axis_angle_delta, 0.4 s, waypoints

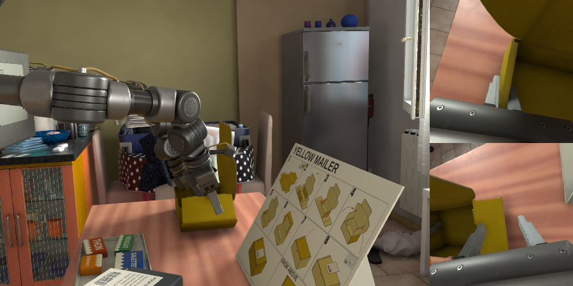R 682 -194 101, 31 29 -91, 15 -96 -26, 63. L 668 106 22, 51 3 -86, 6 -100 0, 9. Base. Camera 600 -1280 420, 8 99 -15, 100 -9 -4

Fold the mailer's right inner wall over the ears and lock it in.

right position: -0.6 3.5 -2.1; rotation: 0.95 0.05 0.32 15.7; gripper: 8.0
left position: 0.1 -0.1 -0.7; rotation: 0.19 -0.98 0.00 2.1; gripper: 0.7
base: 0.0 0.0 0.0
